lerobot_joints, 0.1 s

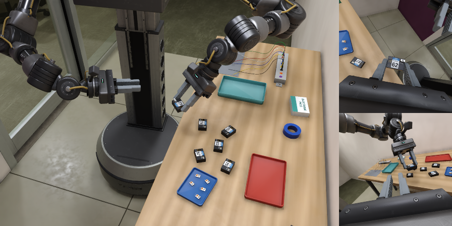R joints 52 8 -66 76 -52 31 -142, 425 155 180, -42 89 -14, 91 41 -10, 17. L joints 20 65 -25 125 -64 -9 -103, 426 305 134, 32 -52 -79, -78 -62 10, 44. Torso joints 786. Camera 1172 436 803, -71 -16 -69, -22 98 -1
{"right_j1.pos": 52.4, "right_j2.pos": 7.5, "right_j3.pos": -66.5, "right_j4.pos": 75.6, "right_j5.pos": -52.3, "right_j6.pos": 30.8, "right_j7.pos": -142.0, "right_grip.pos": 15, "left_j1.pos": 20.3, "left_j2.pos": 65.5, "left_j3.pos": -25.2, "left_j4.pos": 125.4, "left_j5.pos": -63.8, "left_j6.pos": -9.1, "left_j7.pos": -102.5, "left_grip.pos": 40, "t1.pos": 785.8}

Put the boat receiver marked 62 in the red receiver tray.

{"right_j1.pos": 54.3, "right_j2.pos": 11.1, "right_j3.pos": -66.0, "right_j4.pos": 76.0, "right_j5.pos": -54.0, "right_j6.pos": 34.6, "right_j7.pos": -142.2, "right_grip.pos": 15, "left_j1.pos": 16.3, "left_j2.pos": 68.5, "left_j3.pos": -22.6, "left_j4.pos": 121.8, "left_j5.pos": -58.8, "left_j6.pos": -11.1, "left_j7.pos": -100.7, "left_grip.pos": 31, "t1.pos": 785.8}
